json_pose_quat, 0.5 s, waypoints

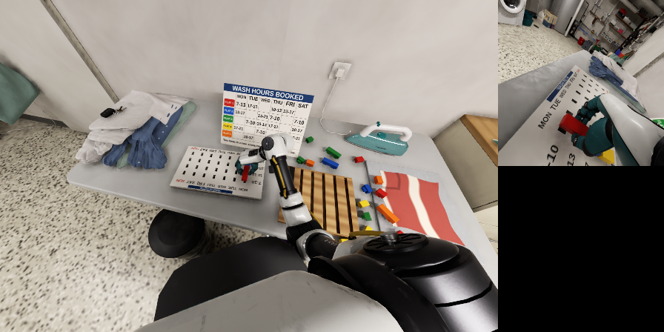R 474 -138 807, 2 13 -99, 44 89 13, 19, tips 15 29 124, 24 63 125, 6 63 125, -10 42 56, -22 42 51. Base. Head -17 52. Camera 86 -25 1419, 55 -18 -81, -30 -95 1
{"arm": {"position": [0.474, -0.138, 0.807], "rotation": [0.006, -0.224, -0.972, -0.067], "gripper": 0.019, "thumb": [0.015, 0.029, 0.124], "index": [0.024, 0.063, 0.125], "middle": [0.006, 0.063, 0.125], "ring": [-0.010, 0.042, 0.056], "little": [-0.022, 0.042, 0.051]}, "base": [0.000, 0.000, 0.000], "head": [-0.302, 0.901]}

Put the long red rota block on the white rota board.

{"arm": {"position": [0.475, -0.139, 0.800], "rotation": [0.002, -0.224, -0.972, -0.072], "gripper": 0.004, "thumb": [0.016, 0.046, 0.119], "index": [0.022, 0.055, 0.123], "middle": [0.006, 0.056, 0.123], "little": [-0.021, 0.042, 0.051]}, "head": [-0.300, 0.899]}
